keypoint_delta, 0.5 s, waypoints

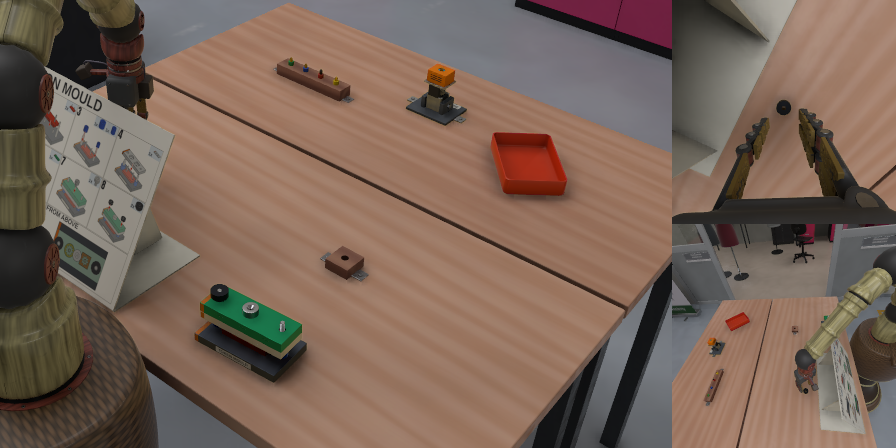R -345 1022 1552, 1 100 -1, 10 1 99, 48. Base. Camera 1100, 3 61 80, 100 -5 0

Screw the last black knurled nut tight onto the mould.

R491501502500500502496499502 B500500500
